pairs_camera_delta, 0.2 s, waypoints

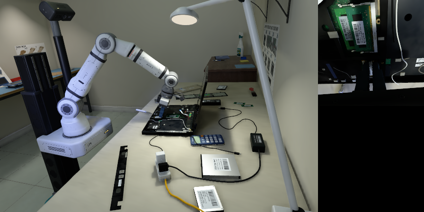R 13 50 1215, -24 85 47, -22 42 -88, 5. Base. Camera 505, -9 -93 -35

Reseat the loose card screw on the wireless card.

position x=-1 y=-3 z=-1 rotation rx=+0.0 ry=+0.0 rz=-0.1 grip=+2 | base forward=+0 left=+0 turn_left=+0.0
